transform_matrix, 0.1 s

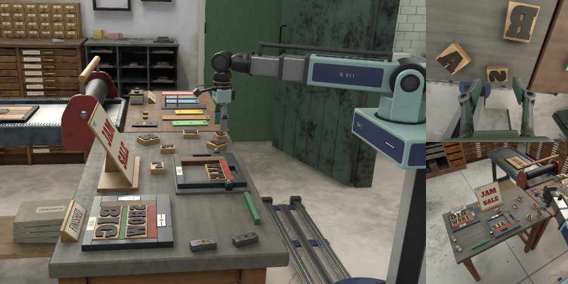R 600 -249 919, 0 0 -100, 13 -99 0, 61. Camera 861 1327 1395, -14 -94 -32, -99 14 3
matrix: 0.991 0.134 0.003 0.600 0.134 -0.991 0.003 -0.249 0.003 -0.002 -1.000 0.919; gripper: 0.061

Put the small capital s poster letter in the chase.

matrix: 0.991 0.133 0.003 0.600 0.133 -0.991 0.002 -0.250 0.003 -0.002 -1.000 0.912
